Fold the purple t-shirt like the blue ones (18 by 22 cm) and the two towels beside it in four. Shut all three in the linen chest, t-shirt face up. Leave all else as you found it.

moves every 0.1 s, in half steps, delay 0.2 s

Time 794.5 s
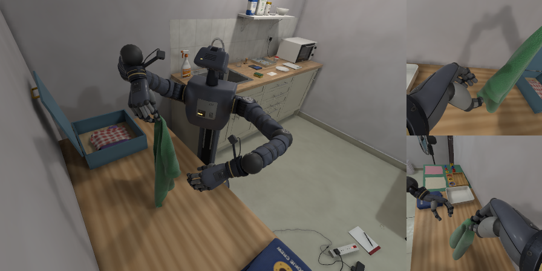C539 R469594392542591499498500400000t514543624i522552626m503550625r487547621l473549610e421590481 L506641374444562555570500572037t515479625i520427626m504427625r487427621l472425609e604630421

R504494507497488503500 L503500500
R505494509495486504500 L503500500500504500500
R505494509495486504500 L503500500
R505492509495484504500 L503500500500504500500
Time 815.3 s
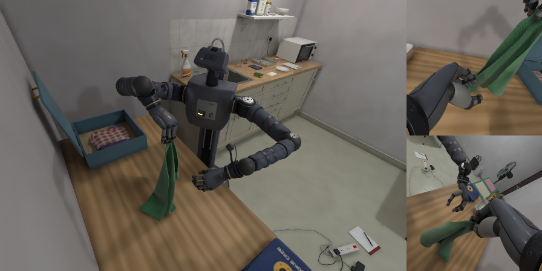C539 R478622399501599488587493450000t514543624i522552626m502550625r487547621l473549610e415607475 L510668392441561552566500575026t515473625i521433625m504433625r487432621l472430609e622641430

hold
R500500503500496503500
R501500507498492504500
R504498510498488504500
R505498512497486505500
R505500515497484505500
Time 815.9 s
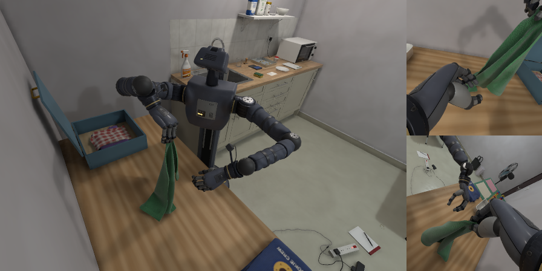C539 R478623400500599487589495454000t514543624i522552626m502550625r487547621l473549610e415607475 L510668392441561552566500575026t515473625i521433625m504433625r487432621l472430609e622641430

R506500516497484505500
R505500515495484507500
R505500515495484507500
R505500515497484505500
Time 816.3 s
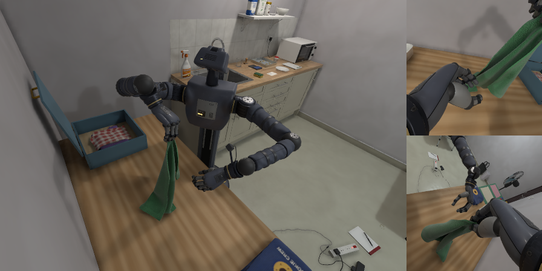C539 R479622403497599485593497464000t514543624i522552626m502550625r487547621l473549610e415607474 L510668392441561552566500575026t515473625i521433625m504433625r487432621l472430609e622641430

R505498515497484505500
R505498515497484505500
R505500515497484505500
R503500513497486505500
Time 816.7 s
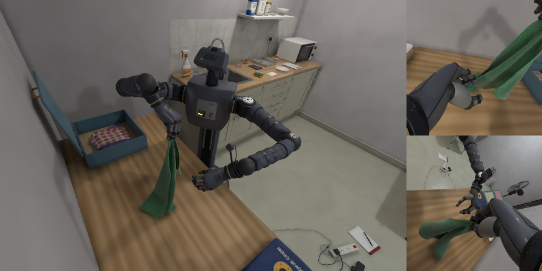C539 R480622405495598481597500475000t514544624i522552626m502550625r487547621l473549610e415608474 L510668392441561552566500575026t515473625i521433625m504433625r487432621l472430609e622641430

R504500510497488505500
R502498509498492504500
R502498506498494504500
hold
